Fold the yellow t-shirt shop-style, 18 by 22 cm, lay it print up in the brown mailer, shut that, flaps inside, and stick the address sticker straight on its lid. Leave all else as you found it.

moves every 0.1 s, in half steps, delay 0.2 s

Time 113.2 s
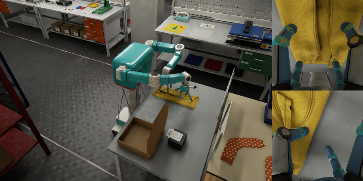C542 R597806571504600497416502446044t500471623i595500609m500528623r404500608e527741548 L562820613500600500529500404102t500560626i555500627m500445627r444500627e597748674

R497500474502536504500 L505516493t500511497i517500496m500483496r483500496
R495500475504536503500 L503518494
R496502477504534503500 L502518495r487500497
R496502477501534502500 L501518497
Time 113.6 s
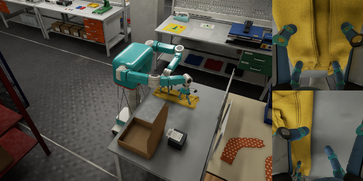C542 R596806565501600499405501470044t500471623i595500609m500528623r404500608e526742546 L563824611500600500529500404114t500565625i563500625m500438625r438500625e596751673

R498502480500536500500 L500516500t500501499i502500499m500498499
R498502483500536500500 L500516500
R498506483500534500500 L499518498
R499506485500532500500 L499516498
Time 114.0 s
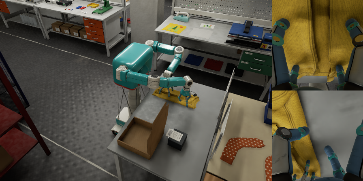C542 R596807560500600500400500496044t500471623i595500609m500528623r404500608e525743545 L564828610500600500529500404122t500568623i568500624m500432623r432500624e596754672

R498504488500528500500 L500512500
R498502492498520501500 L498508501
R498500496498510501500 L498504501
hold
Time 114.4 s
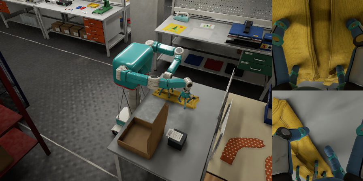C542 R596809558500600500401500517044t500471623i595500609m500528623r404500608e525743545 L564831610500600500529500404123t500568623i568500623m500432623r432500623e596756671

hold
hold
L495502503t500505500i505500500m500495500r495500500
L489502506t500506500m500494500
L484502509t500506500i505500500r495500500
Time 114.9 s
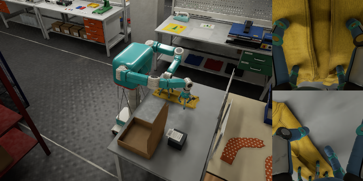C542 R596809557500600500402500518044t500471623i595500609m500528623r404500608e525744545 L564831610500600500529500404125t500569623i570500623m500431623r430500623e596756671

L482502512m500498500
L480502513i501500500
L477502513r498500499
L477502513
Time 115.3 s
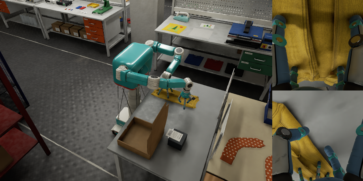C542 R596809557500600500402500518044t500471623i595500609m500528623r404500608e525744545 L561831612500600499529499404126t500575623i575500623m500426623r427500624e596756672

L478502514t500499500i499500500r499500499
L478502514m500501500
L475502513r499500499
L475502513t500499500i499500500r499500499
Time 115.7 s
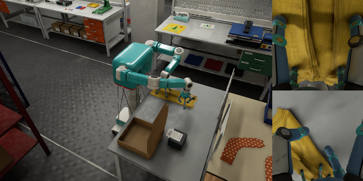C542 R596809557500600500402500518044t500471623i595500609m500528623r404500608e525744545 L557831614500600499529499404126t500574623i574500623m500426623r427500623e596756671

L475500513t500498500i498500500m500501500
L478500514
L478502514
L477500513
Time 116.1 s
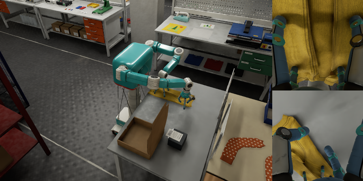C542 R596809557500600500402500518044t500471623i595500609m500528623r404500608e525744545 L552831616500600499529499404126t500573623i573500623m500427623r426500623e595756671

L477500513t500498500i499500500
L477500513r501500500
L481500511
L485500510t500499501
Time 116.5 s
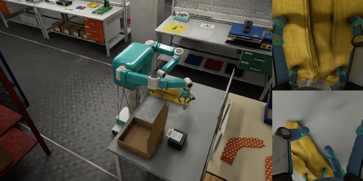C542 R596809557500600500402500518044t500471623i595500609m500528623r404500608e525744545 L548831618500600500529500404126t500572622i573500623m500427623r426500622e595756670

L487500509i499500501
Lm500501500
L495500503
Li498500501r500500501
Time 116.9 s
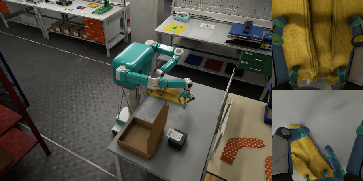C542 R596809557500600500402500518044t500471623i595500609m500528623r404500608e525744545 L546831620500600500529500404126t500573623i573500623m500427623r427500622e595756669

hold
Lr501500501
Lt500499501
hold
L499492503
L499482503
L501472502
L505462502500498500500i501500500m500499500
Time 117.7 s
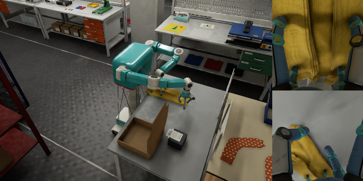C542 R596809557500600500402500518044t500471623i595500609m500528623r404500608e525744545 L546830620500600500529500404126t500572624i572500623m500428623r427500623e595755669

L513460502500492500500t500501499
L518462504500486500500
L524464507500484500500
L530468509500484500500
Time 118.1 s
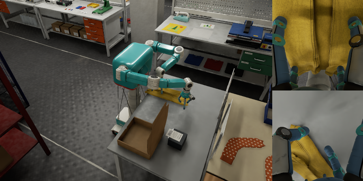C542 R596809557500600500402500518044t500471623i595500609m500528623r404500608e525744545 L548823620500600500533500406126t500572623i573500623m500427623r427500623e596751672

L530476509500486500500
L524482507502488499500
L514490504
hold
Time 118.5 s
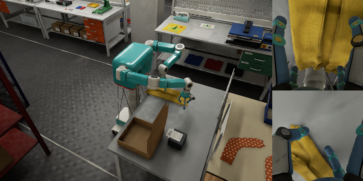C542 R596809557500600500402500518044t500471623i595500609m500528623r404500608e525744545 L554817622500600500543500410126t500573623i573500623m500427623r427500623e598747678

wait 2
Li502500499r497500499
L498496501i510500495r490500495
Li513500493r487500493
Li517500489r483500489
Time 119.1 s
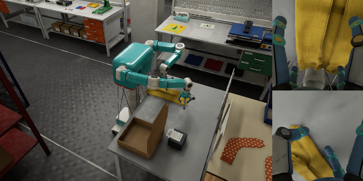C542 R596809557500600500402500518044t500471623i595500609m500528623r404500608e525744545 L556817622500600500545500411126t500573623i574500623m500427623r426500623e599747678

hold
Li511500492r489500492
Lr493500495
Li504500497
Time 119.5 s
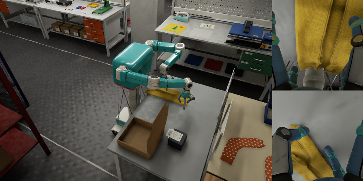C542 R596809557500600500402500518044t500471623i595500609m500528623r404500608e525744545 L556817622500600500545500411126t500573623i590500613m500427623r410500613e599747678

Rt500502501i501500499m500498500 Lt500497500m500503500
R498498501500504500500t500505499m500491497r501500501 L509496504500498500500t500489500m500512500
R498498501500508500500t500501500m500498500r500500501 L521494509500496500500t500487500m500512500
R498498501500512500500t500507497i500500499m500489496r501500501 L535492513500494500500t500489500m500511500
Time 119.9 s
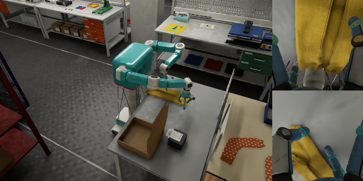C542 R596809557500600500402500519040t500473623i595500610m500526623r404500608e525744545 L556817622500600500545500411124t500569623i596500609m500431623r404500609e599747679

R499498503500516500500t500500501i502500498m500502501r500500499 L543492515500492500500t500492500m500511500
R499500503500518500500m500503501 L549492514500492500500t500495500m500512500
R499502503499518498500i502500498r497500497 L553492514500490500500t500495500m500511500
R499502503499520498500i503500497r497500497 L555492513499490498500t500495500m500511500
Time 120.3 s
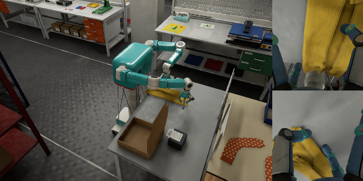C542 R596810558499600500404500529034t500475623i594500611m500523622r406500611e525744545 L565815625500600500550500413096t500556623i596500609m500446623r404500609e601746686

R502502504500520500500 L553494510499490498500t500494500m500512500
R501502506500520500500i502500498r497500497 L553494505500490500500t500492500m500512500
R500504504500520500500 L553496501500490500500t500492500m500512500e502496517
R500504504500520500500 L550496495500490500500t500492500m500512500e501494511
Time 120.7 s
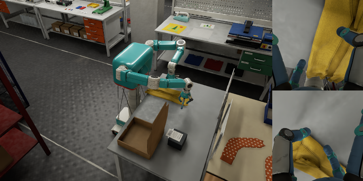C542 R597811558500600500410500543038t500474623i594500611m500526623r406500611e526744546 L578814627500600500556500417076t500549623i596500609m500459623r404500609e603746693

R501506506500520500500 L548496492500490500500t500492500m500512500
R501506506500518500500i502500498 L545498487500490500500t500488500m500506500
R501506506502516499500 L545500482500490500500t500488500m500505500
R500506509502514499500 L545500478497490499500t500488500
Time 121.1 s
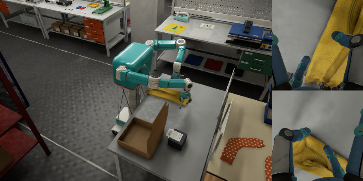C542 R597812559500600500417500556038t500474624i593500612m500526623r406500611e527745547 L589814625499600500562500422053t500538623i596500609m500472623r404500609e603745695

R501508513502510499500i502500498 L546502475496490500500t500494498m500512496
R502508517504508498500i504500496 L545504473496490502500t500498500m500501500
R502508520504506498500 L544506471496490502500t500498500
R502510520504506498500 L544508471496492502500
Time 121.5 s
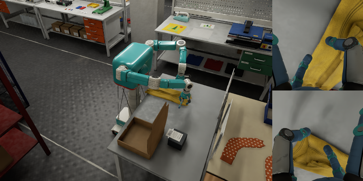C542 R598815562501600502422499563038t500474624i592500613m500526623r406500611e527746547 L599815620499600498568500427035t500528622i596500609m500479622r404500609e603748692

R501512522504508498500 L544512471496492500500
R503512526 L544512471497492499500m500499500
R503514526502504499500 L540512469498494501500
R505514525 L533512468498496501500
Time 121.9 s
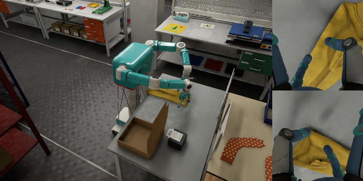C542 R599818567502600504425499566038t500474624i592500612m500526623r406500611e528748549 L609818613498600496573499431038t500526623i596500609m500475623r404500609e602751687

R505514525 L527514469
R502512524 L519512472
R500510521 L513510477
R501504513 L508506486
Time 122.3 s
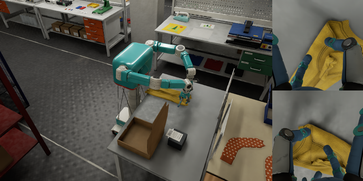C542 R600821572502600505426499567038t500474624i592500612m500526623r406500611e530750552 L615821607497600495574499433038t500526623i596500609m500474623r404500609e599755679

L503500496
hold
hold
hold
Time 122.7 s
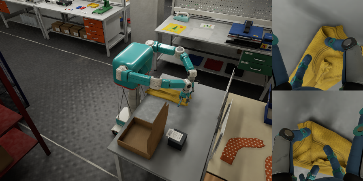C542 R600822574502600505426498567038t500474624i592500612m500526623r406500611e530751553 L616823605497600495574499433038t500526623i596500609m500474623r404500609e598756676

hold
R501504502 L498502496
R502510504498502501500 L499510494502502499500
R504518503 L500520491
R505524504498502501500 L502524492501502497500
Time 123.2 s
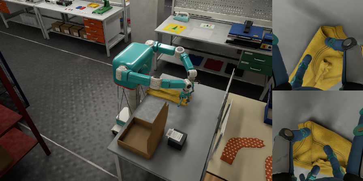C542 R600824574502600504426499568038t500474624i592500612m500526623r406500611e531752554 L616824604497600496573499432038t500526623i596500609m500474623r404500609e597757675

R502528504 L499526494501502497500
R499528503 L497524499
R499522498 L498520501
R500514500 L498514501
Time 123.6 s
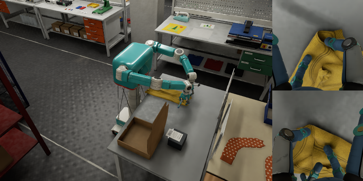C542 R601830574501600504427498568038t500474624i592500612m500526623r406500611e532756557 L616830603498600497573499431038t500526623i596500609m500474623r404500609e596760672

R498506501 L498508501
R498504501
Lm500498501
hold
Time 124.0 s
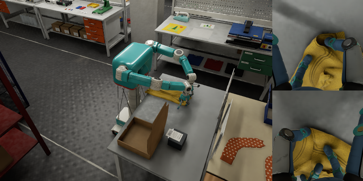C542 R601831574502600504427499568038t500474623i592500612m500525622r406500611e532757557 L616831603498600497573499431037t500526623i596500609m500475622r404500609e596761672

Rm500501501 Lm500497502
Rt500505500m500498501r497500498 Lt500496500m500501502
R498504501t500506500m500497501 L498504501m500502501
R496502502t500506500m500496501 L497504504t500496500m500503501
R495502503t500506500m500496501 L496504505t500495500m500503501
R494504506t500506499m500496500 L496504505
R494504506497502499500t500506499m500496500 L494504506t500495500m500502501
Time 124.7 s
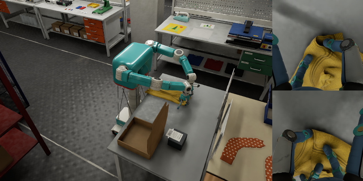C542 R601831575501600504427498568029t500480624i592500612m500522623r404500609e532757557 L616831603498600497573499431030t500522623i596500609m500478622r404500609e596761673

R493502504t500505500m500496501 L494504506t500495500m500502501
R495502503500500500500t500504500m500497501 L496504505t500495500m500502501
R496502502t500504500m500497501 L496504505t500495500m500502502
R495504503t500505500m500496501 L496504505t500495500
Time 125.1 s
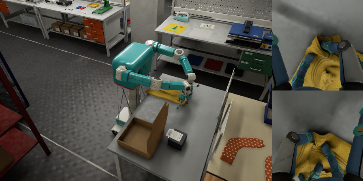C542 R600831576502600503428499569017t500486623i592500612m500517622r404500609e532756556 L615831604498600496573499431020t500516623i596500609m500483622r404500609e597761674

Rt500505500 L497504506t500495500m500502501
R496502502t500506500m500496501 Lt500495500m500503501
R496504502t500506499m500500501 L497504504t500494499
Rt500507499m500501500 Lt500494499m500503501
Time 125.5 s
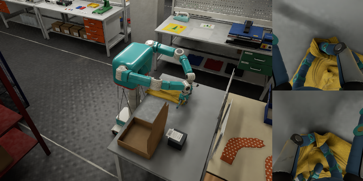C542 R599831576502600503427499569009t500490624i592500612m500513623r404500609e531756555 L614831605499600496573498431011t500512624i596500609m500486622r404500609e597761675

Rt500505499m500499500 Lt500494499m500503501
Rt500515490i503500498m500481489r502500502 Lt500498499m500501500
Rt500525479i501500500m500465473r505500504 L499506503t500485491i499500501m500519489r501500501
Rt500531469i497500502m500459458 Lt500473479i496500503m500534472r504500503
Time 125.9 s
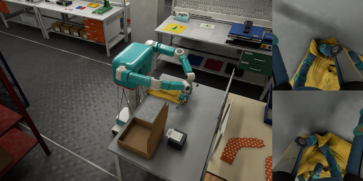C542 R599831576502600503427499569006t500494625i592500612m500513623r404500609e531756555 L614831605499600496573498431007t500508624i596500609m500488623r404500609e597760675

R498500501t500530471i494500505m500460460r505500504 L499504503t500467471i494500505m500539460r506500505
R496492500i494500504m500461461r505500504 L497496504
R492482502i497500502r505500504 L494486506t500469472i495500504m500537462r505500504
R490470503497500495500i498500501r506500504 L490474508499500494500i495500504r505500504
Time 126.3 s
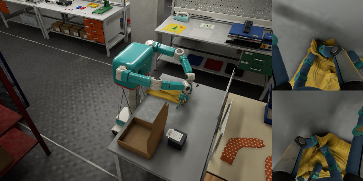C542 R599832576502600503427499569001t500496622i588500615m500510621r409500613e531755555 L614831605498600496573499431001t500506623i592500612m500491621r408500612e597760675

R488462507494500489500i496500503r506500504 L487462509494500489500i494500504r506500504
R481458511492500486500i495500503r505500503 L482458510492500486500
R479460512491500484500i496500502r505500503 L481460511492500486500
R485474506i499500500e490462490 L486474508495500491500i496500502r504500502
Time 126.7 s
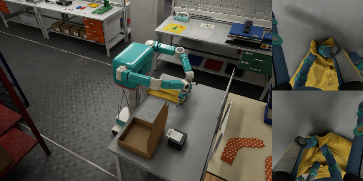C542 R597826577507600501427504569001t500496622i585500618m500510621r416500618e529747550 L612826606504600494572493431001t500506623i586500617m500492621r414500617e600755680

Ri499500501r503500502 Li496500502r504500502
Ri497500502 Li496500502r504500502
R500496500i497500501 Li496500502r504500502
Ri501500499 Li496500502r504500502
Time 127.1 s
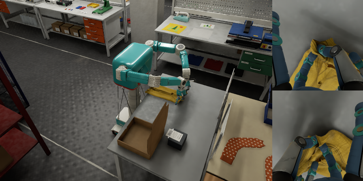C542 R595822578512599497428511568001t500496622i582500619m500510621r420500620e527742548 L610822607509599491572487432001t500506623i581500619m500492621r419500619e601753683

Ri501500499r499500499 Li496500502r504500502
Ri498500501
Rr499500499 Li498500501r502500501
R498496501499500498500r502500501
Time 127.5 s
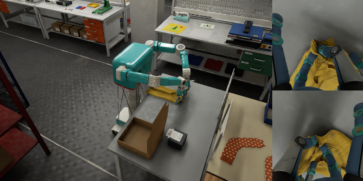C542 R595822578512599498428510568001t500496622i580500620m500510621r420500620e527742548 L610822607509599491572487432001t500506623i577500621m500492621r423500621e601753683

R495490503497500495500 L495490503497500495500
R491482505494500489500r503500501 L491482505494500489500r501500500
R486472508491500484500t500530472i499500500 L487470509491500484500
R482464510488500479500 L481464511488500479500
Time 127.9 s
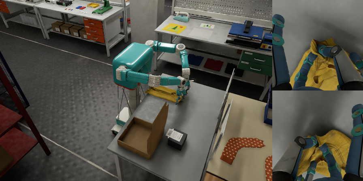C542 R594820578516599496428515568001t500496622i577500621m500510621r422500621e526740548 L610820607513599489571483432001t500506623i576500622m500492621r424500622e601751684

R480460509487502477500i499500500r502500501 L479462512487500475500e503460526
R478462510487502475500i499500500 L477464513487500475500
R477466513487500475500 L479464512487500477500
R477468513487500477500 L480468513487498477500
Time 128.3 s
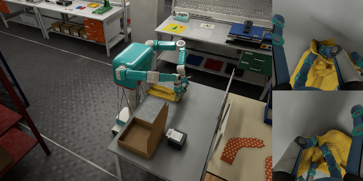C542 R591812580532594487433533566000t500496623i576500622m500510621r424500622e523729547 L606813609529594480567465434000t500506623i576500622m500492620r425500622e602743689

R479468512487500477500 L479470512487498477500
R478470510485500476500 L479470512489500476500m500536463
R478472510487500475500 L479470512488500474500
R479474512487500477500m500462462 L477474513487500475500
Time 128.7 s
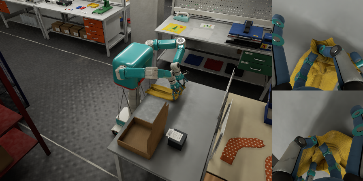C542 R586806582548585478440550562000t500496623i575500622m500509621r425500622e520721548 L602806612544585472560448439000t500506623i576500622m500492620r425500622e602739692

R481480511489502481500 L481480511489500481500m500536464
R484484509492502486500 L486486508492500486500
R491490505496500493500 L493492504
L496494502
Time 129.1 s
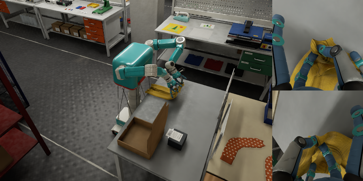C542 R583802584559575471448563558000t500496623i575500622m500509621r425500622e520718550 L598802614556575465551435443000t500506623i576500622m500493620r425500622e602738692

hold
hold
L498498501
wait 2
B495500500
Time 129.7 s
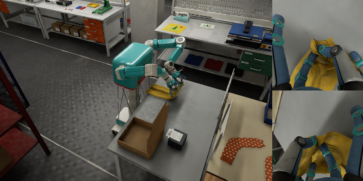C542 R583802584560575471448564557000t500496623i575500622m500509621r425500622e520718550 L598802614557575465551435444000t500506623i576500622m500493620r425500622e602738692

B483500500
R495494503499500498500 L495494503499500498500 B469500500
R491492505 L491492505 B457500500
B447500500
